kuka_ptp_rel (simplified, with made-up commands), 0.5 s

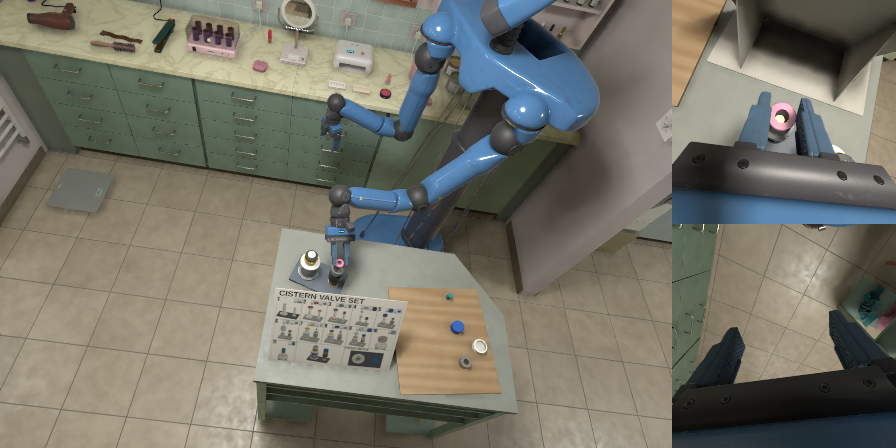R joints 34 -6 118 0 -113 -34, 335 -389 897, 0 0 -100, 0 100 0, 94. L joints -15 33 78 -49 -99 -110, 660 227 1037, 28 69 -67, 93 -38 0, 30. Torso joints 732. Base. Camera 1170 714 2287, -38 -41 -83, -86 49 15

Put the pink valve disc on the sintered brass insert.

L: PTP_REL {A1 -0.01, A2 -0.39, A3 -0.97, A4 0.14, A5 0.90, A6 1.03}
L: GRIP(0.5)
